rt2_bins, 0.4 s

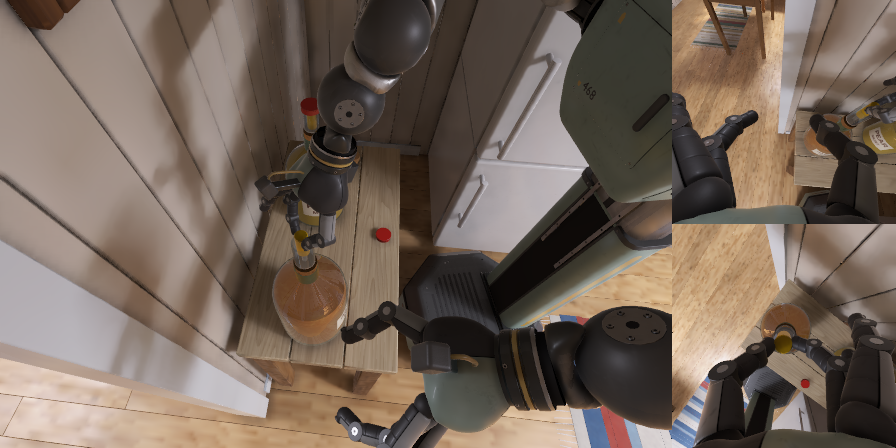R 638 122 416, 32 18 -93, 50 -87 1, 15, tips 0 -18 144, 23 78 145, 0 15 146, -23 79 145. L 587 348 506, 81 -14 -57, -17 -99 0, 60, tips 0 40 145, 23 -102 129, 0 -38 146, -23 -103 129. Base. Camera 612 402 888, -5 -53 -85, -100 10 0

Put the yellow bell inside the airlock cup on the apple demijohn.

0 130 128 121 128 128 128 254 128 128 128 128 128 128 128 128 128 128 128 128 128 128 128 128 128 128 131 128 128 128 128 128 128 128 128 128 128 128 128 128 128 128
